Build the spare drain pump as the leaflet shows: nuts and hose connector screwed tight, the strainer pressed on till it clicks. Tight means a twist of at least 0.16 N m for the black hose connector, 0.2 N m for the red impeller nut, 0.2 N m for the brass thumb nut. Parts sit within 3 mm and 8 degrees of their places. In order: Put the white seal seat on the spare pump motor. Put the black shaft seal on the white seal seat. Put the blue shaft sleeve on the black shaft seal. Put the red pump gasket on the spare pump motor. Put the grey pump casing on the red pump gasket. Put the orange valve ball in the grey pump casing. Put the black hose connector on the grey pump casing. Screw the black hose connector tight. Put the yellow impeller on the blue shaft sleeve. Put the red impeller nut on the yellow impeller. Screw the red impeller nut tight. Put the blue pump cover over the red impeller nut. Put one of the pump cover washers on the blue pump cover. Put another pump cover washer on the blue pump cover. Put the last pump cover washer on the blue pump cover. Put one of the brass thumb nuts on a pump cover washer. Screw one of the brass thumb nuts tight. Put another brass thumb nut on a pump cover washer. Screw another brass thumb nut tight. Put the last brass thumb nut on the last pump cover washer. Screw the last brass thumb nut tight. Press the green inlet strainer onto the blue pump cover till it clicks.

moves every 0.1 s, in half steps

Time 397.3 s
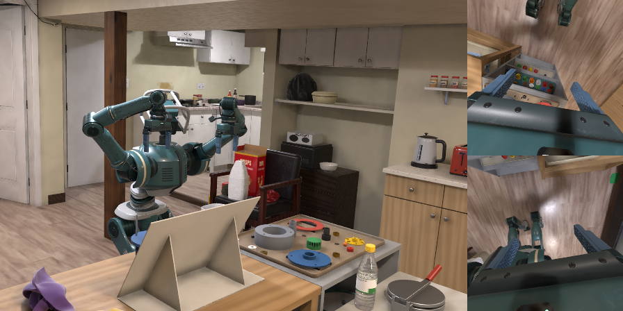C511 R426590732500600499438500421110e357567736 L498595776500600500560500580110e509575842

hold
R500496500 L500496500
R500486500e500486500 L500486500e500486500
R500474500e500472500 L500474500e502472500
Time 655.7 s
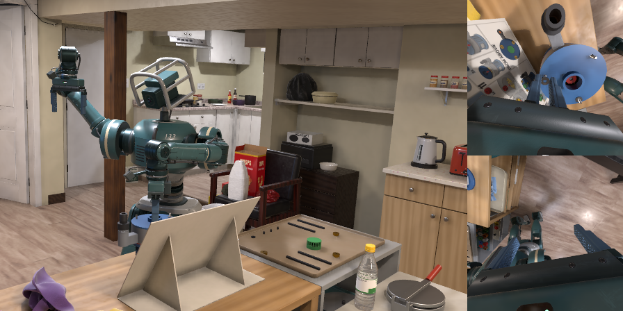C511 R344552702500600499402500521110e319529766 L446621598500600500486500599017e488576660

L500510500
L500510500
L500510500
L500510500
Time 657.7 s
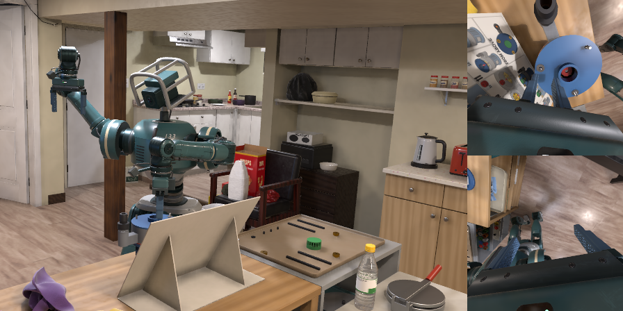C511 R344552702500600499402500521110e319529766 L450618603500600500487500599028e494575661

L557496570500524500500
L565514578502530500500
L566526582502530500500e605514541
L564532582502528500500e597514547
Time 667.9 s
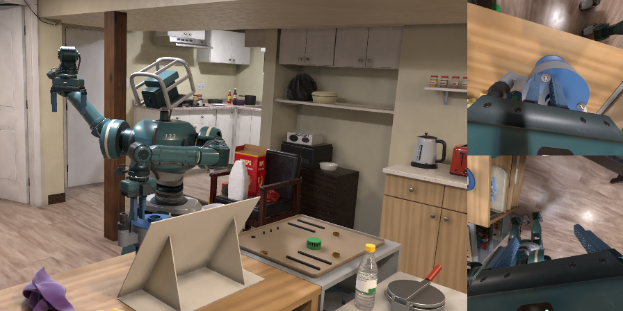C511 R344552702500600499402500521110e318529766 L429626615500600499567500574023e489579660

hold
L500502500
L500498500
L503480503
L509458506
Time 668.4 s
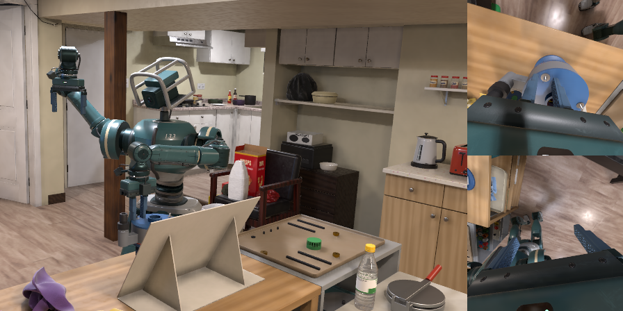C511 R344552702500600499402500521110e318529766 L430625615500600500567500574028e489578660

L522450518500496500500
L539458533500488500500
L546474538500464500500
L548488541502442500509e564488516
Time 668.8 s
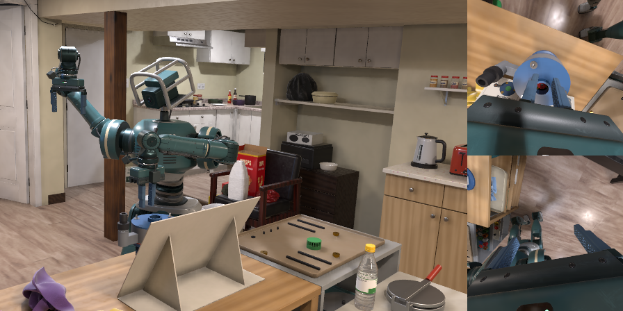C511 R344552702500600499402500521110e318529766 L437616621500600499558501582028e499575661

L551500544502430500500
L556506547502430500500
L565512553502428500500
L568516558502428500500
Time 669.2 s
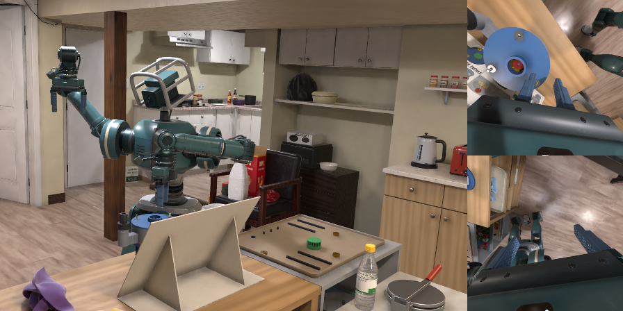C511 R344552702500600499402500521110e318529766 L449617631500600499509501600037e514574666

L571518561502428500500
L572520559502430500500
L575520554502430500500
L577520548502430499500
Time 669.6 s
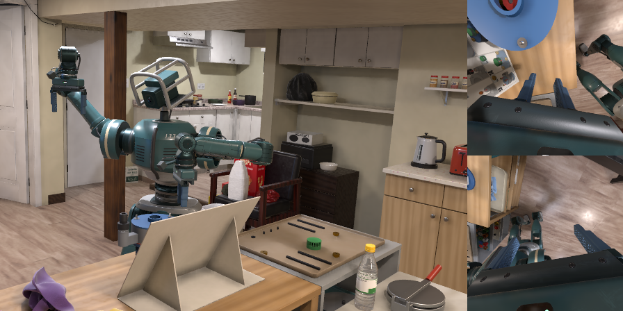C511 R344552702500600499402500521110e318529766 L464621643499600499458501591037e531577676

L579520540502428499500
L581520531502428500500
L585518521502428500500
L585518513502430500500
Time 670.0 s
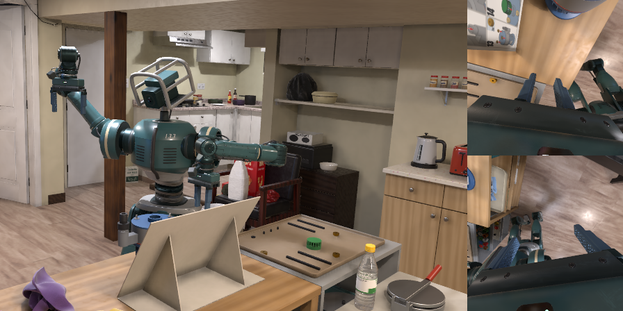C511 R344552702500600499402500521110e318529766 L482625650499600500418500557037e545581690

L588520503502430500500
L590520496500430498500
L592518488500430498500
L592518486500430500500
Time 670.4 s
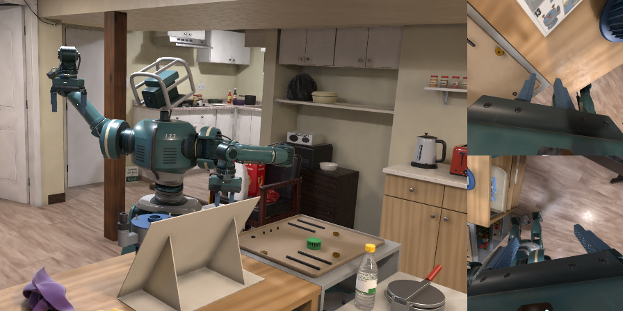C511 R344552702500600499402500521110e318529766 L501629650500600500400500508037e553583703

L590520485500430500500
L583520488500430500500
L575522488500430500500
L567522488500432500500
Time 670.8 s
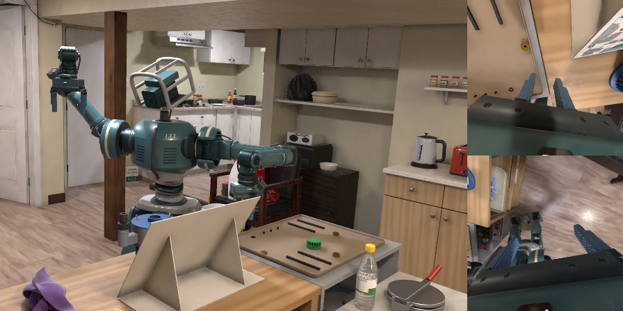C511 R344552702500600499402500521110e318529766 L519634648499600500410499456037e557585712

L565526489500438498500
L562532491500448498500
L556548491500470500500
L547562493
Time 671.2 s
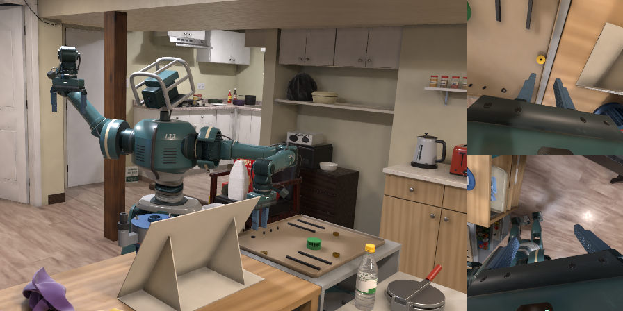C511 R344552702500600499402500521110e318529766 L532641646500600500432500426037e558585716

L526572496500498500500
L507570498
L500556500
L500538500
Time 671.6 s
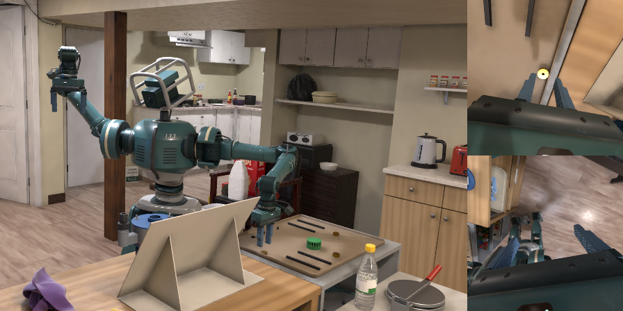C511 R344552702500600499402500521110e318529766 L536656645500600500433500426037e558586715

L500524500
L498516500
L500510500
L500504500
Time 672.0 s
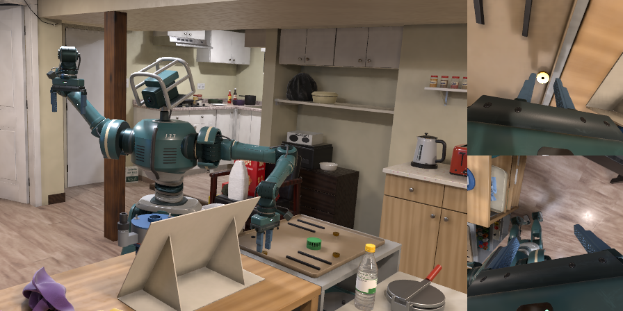C511 R344552702500600499402500521110e318529766 L536660645500600500433500426037e558587715

hold
hold
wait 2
L500504502
L500508502
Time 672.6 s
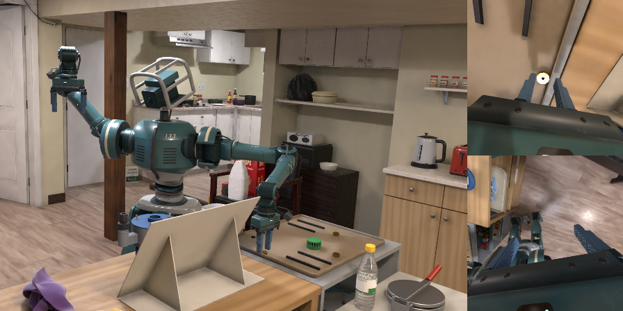C511 R344552702500600499402500521110e318529766 L536660645500600500433500426037e558587715

L500510502
L500510500
L500512500
L500512500
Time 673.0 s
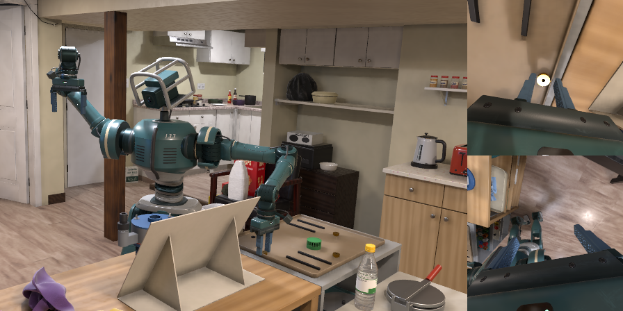C511 R344552702500600499402500521110e318529766 L536663645500600500433500426037e558587714

L500510500
L500510500
L500512500
L500512500
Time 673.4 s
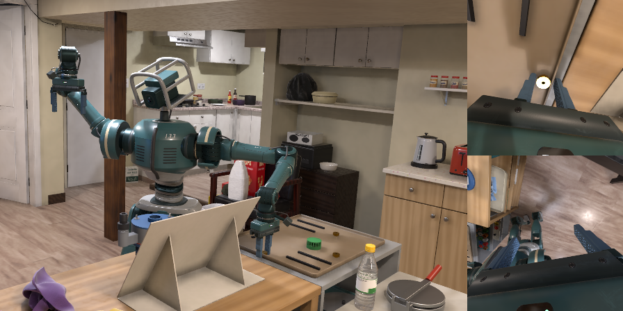C511 R344552702500600499402500521110e318529766 L536665645500600500433500426037e557587714

L500500500
hold
hold
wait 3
L500500500500500500483
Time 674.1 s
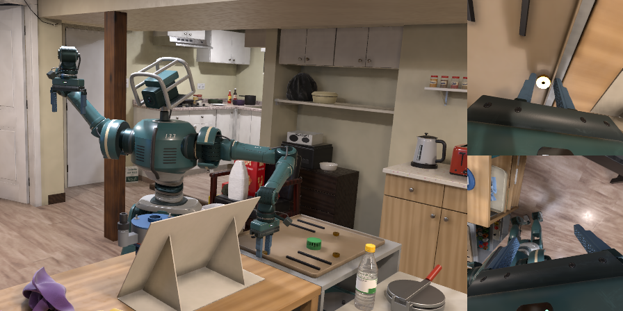C511 R344552702500600499402500521110e318529766 L536665645500600500433500426037e557587714

hold
hold
hold
hold
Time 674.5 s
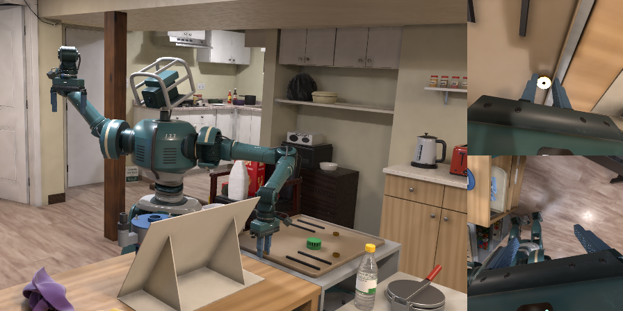C511 R344552702500600499402500521110e318529766 L536665645500600500432500426029e557587714

hold
hold
hold
hold
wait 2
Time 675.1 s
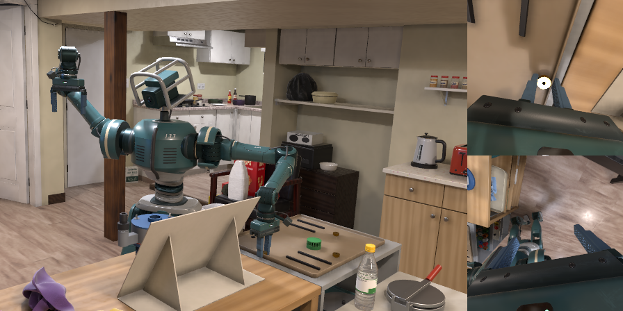C511 R344552702500600499402500521110e318529766 L536665645500600500432500427028e557587714

hold
hold
hold
hold
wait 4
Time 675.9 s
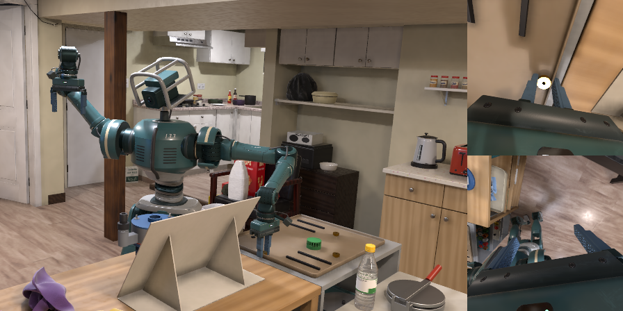C511 R344552702500600499402500521110e318529766 L536665645500600500432500427028e557587714

hold
hold
hold
hold
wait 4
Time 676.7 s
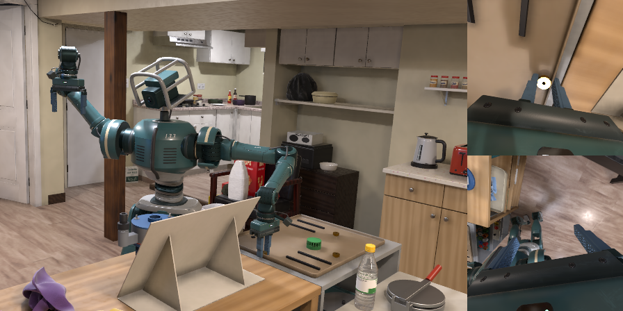C511 R344552702500600499402500521110e318529766 L536665645500600500432500427028e557587714

hold
hold
hold
hold
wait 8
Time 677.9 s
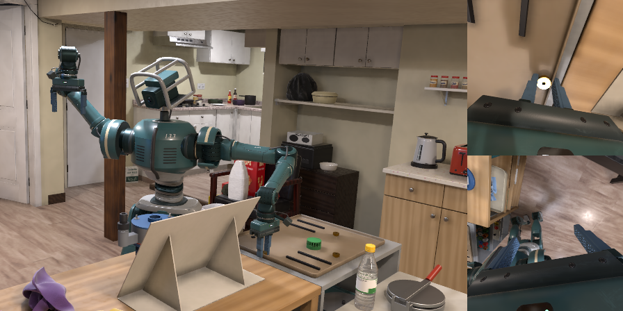C511 R344552702500600499402500521110e318529766 L536665645500600500432500427028e557587714

hold
hold
hold
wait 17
L496478499
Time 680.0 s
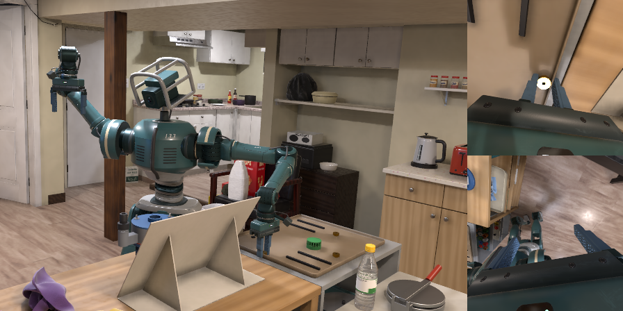C511 R344552702500600499402500521110e318529766 L536664646500600500432500427028e557587714

L487454501
L467430500500494500500
L446420503500488498500
L427424502502478499500
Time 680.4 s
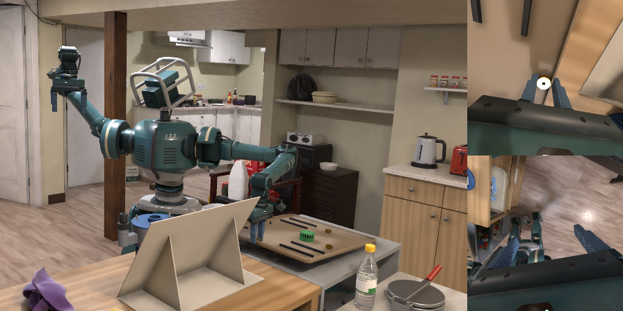C511 R344552702500600500402500521110e318529766 L527650646500600499436499423029e558586715

L417432504502470499500
L410440504502468500500
L406444503502470500500
L404448503504472501500
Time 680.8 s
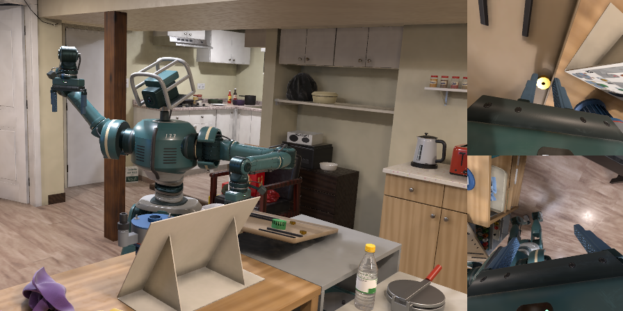C511 R344552702500600499402500521110e318529766 L508638646500600498453498412030e555586707

L405448499504474501500
Re500500500 L408448489504472499500e459486426
L408448481504470499500
L408448471502472500500
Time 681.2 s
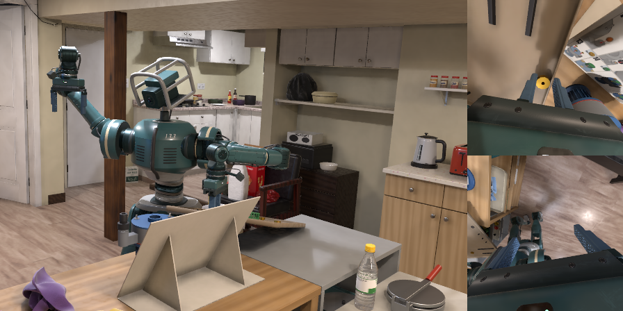C511 R344552702500600500402500521110e319529766 L488628643500600499470499405032e547584692

L411448461502476500500
L414446456504482501500
L417448452501486502500
L419452451501478502500
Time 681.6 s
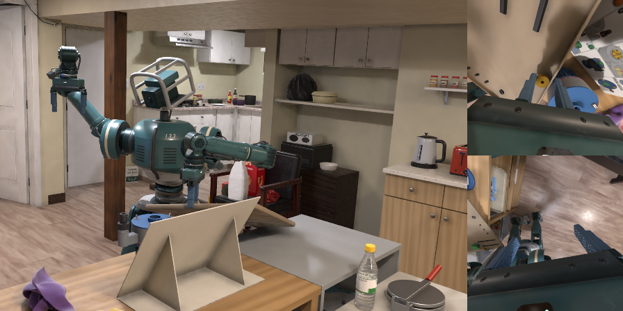C511 R344552702500600499402500521110e319529766 L470617633500600499480499402035e532580676

L423456454501468502500
L432468460502464500500
L447484466498472500500
L465502477498480500500
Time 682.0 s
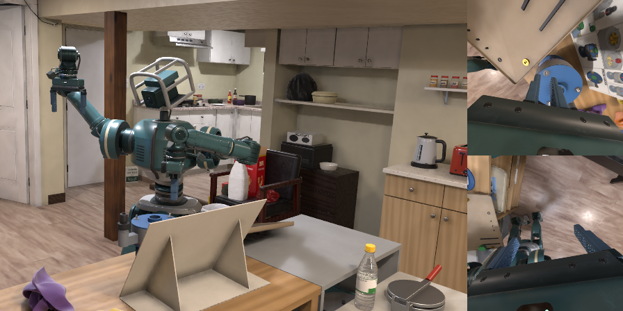C511 R344552702500600499402500521110e318529766 L456611625500600500503500400020e517576667

L479518484500488502500
L492530492500494500500
L499536498
L500530502
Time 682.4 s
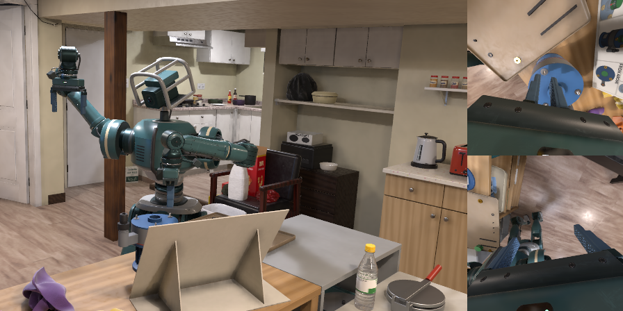C511 R344552702500600499402500521110e318529766 L454617624501600500507500400020e514578666

L500522500
L500518500
L500516500e507502504
Le505496503
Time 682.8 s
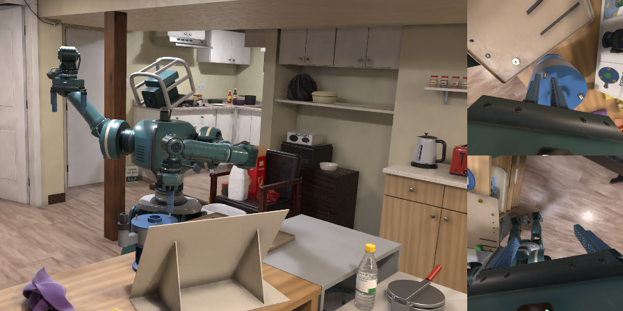C511 R344552702500600499402500521110e318529766 L454621624500600500507500400020e515579666

L500502500
L500500500
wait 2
L509488506500504500500
L520480511500510500513
